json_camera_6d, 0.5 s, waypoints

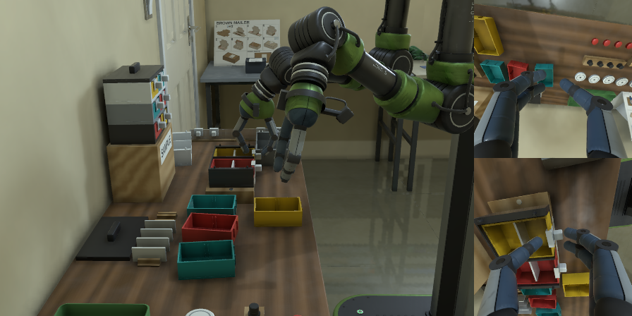R 49 -24 1351, -2 93 36, 99 6 -9, 32, tips 0 -25 145, 12 25 147, -12 24 146. L 84 18 879, -22 91 35, -4 36 -93, 21, tips 0 19 145, 12 -19 147, -12 -19 147. Base. Camera 542, -3 -94 -35
{"right": {"position": [0.049, -0.024, 1.351], "rotation": [0.107, -0.357, 0.928, 0.994, 0.061, -0.091], "gripper": 0.032, "thumb": [0.000, -0.025, 0.145], "index": [0.012, 0.025, 0.147], "middle": [-0.012, 0.024, 0.146]}, "left": {"position": [0.084, 0.018, 0.879], "rotation": [0.976, 0.215, 0.045, -0.036, 0.356, -0.934], "gripper": 0.021, "thumb": [0.000, 0.019, 0.145], "index": [0.012, -0.019, 0.147], "middle": [-0.012, -0.019, 0.147]}, "base": [0.000, 0.000, 0.000]}

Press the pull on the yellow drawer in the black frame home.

{"right": {"position": [0.069, -0.030, 1.348], "rotation": [0.069, -0.354, 0.933, 0.997, 0.068, -0.048], "gripper": 0.033, "thumb": [0.000, -0.025, 0.145], "index": [0.012, 0.025, 0.146], "middle": [-0.012, 0.023, 0.146]}, "left": {"position": [0.084, 0.019, 0.879], "rotation": [0.975, 0.216, 0.044, -0.036, 0.355, -0.934], "gripper": 0.021, "thumb": [0.000, 0.019, 0.145], "index": [0.012, -0.019, 0.147], "middle": [-0.012, -0.019, 0.147]}, "base": [0.000, 0.000, 0.000]}
